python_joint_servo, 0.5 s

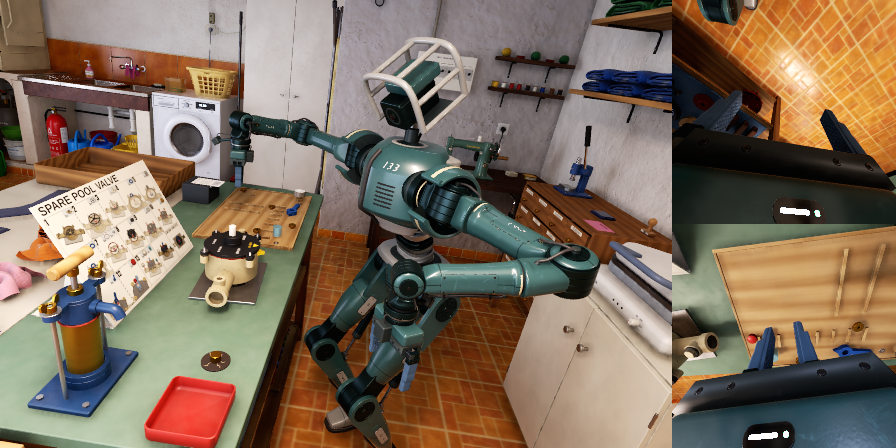R joints 96 78 -85 104 -86 100 48, 407 -416 990, 1 1 -100, -37 -93 -1, 27. L joints 101 100 -116 129 -101 80 -149, 281 403 853, 0 0 -100, 0 100 0, 110. Torso joints 360. Base. Camera 737 931 1437, -44 -81 -38, -90 43 12
right.servo_j([1.677, 1.368, -1.489, 1.815, -1.502, 1.739, 0.836])
right.gripper.move(0.027)
left.servo_j([1.768, 1.739, -2.028, 2.255, -1.764, 1.389, -2.601])
left.gripper.move(0.110)
torso.move(0.360)
base.move(0.000, 0.000, 0.000)

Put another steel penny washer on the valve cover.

right.servo_j([1.583, 1.629, -1.497, 1.698, -1.558, 1.654, 0.452])
